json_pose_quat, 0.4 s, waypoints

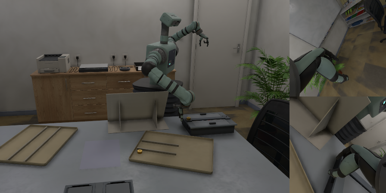R 289 -442 113, 1 1 -100, -45 89 1, 24, tips 13 14 104, 13 64 105, 5 36 62. L 261 462 489, 0 0 -100, -100 0 0, 34, tips 12 -7 105, 12 -72 105, 5 -37 62. Base. Camera 632 -1883 742, -36 88 -31, 92 38 0
{"right": {"position": [0.289, -0.442, 0.113], "rotation": [0.005, -0.231, 0.973, 0.004], "gripper": 0.024, "thumb": [0.013, 0.014, 0.104], "index": [0.013, 0.064, 0.105], "middle": [0.005, 0.036, 0.062]}, "left": {"position": [0.261, 0.462, 0.489], "rotation": [0.002, 0.705, -0.709, 0.001], "gripper": 0.034, "thumb": [0.012, -0.007, 0.105], "index": [0.012, -0.072, 0.105], "middle": [0.005, -0.037, 0.062]}, "base": [0.000, 0.000, 0.000]}

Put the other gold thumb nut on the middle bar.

{"right": {"position": [0.251, -0.525, 0.112], "rotation": [0.001, -0.474, 0.881, -0.001]}}
